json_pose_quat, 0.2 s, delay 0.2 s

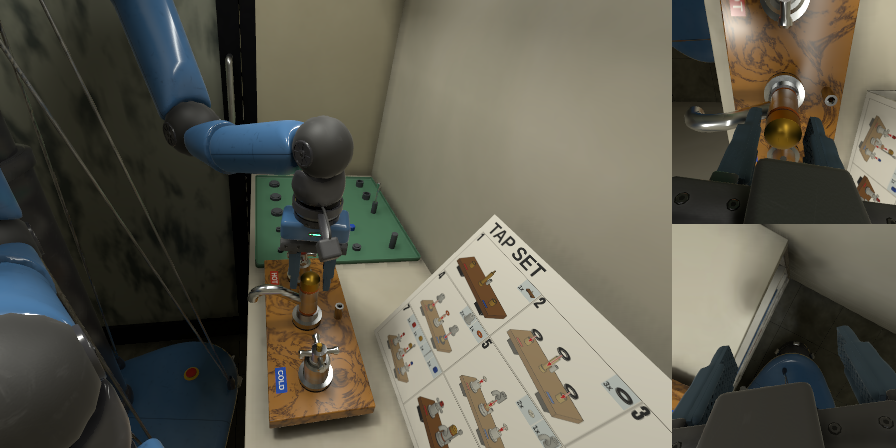R 344 -463 132, 18 -16 -97, -68 -73 0, 94. L 444 -113 137, 0 1 -100, 100 0 0, 41. Base. Camera 433 -507 511, 8 83 -56, 99 -2 11
{"right": {"position": [0.344, -0.463, 0.132], "rotation": [0.043, 0.924, -0.362, 0.117], "gripper": 0.094}, "left": {"position": [0.444, -0.113, 0.137], "rotation": [0.003, -0.708, -0.706, -0.002], "gripper": 0.041}, "base": [0.000, 0.000, 0.000]}

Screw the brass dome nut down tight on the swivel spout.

{"left": {"position": [0.444, -0.112, 0.137], "rotation": [0.000, -0.552, -0.834, 0.000], "gripper": 0.023}}
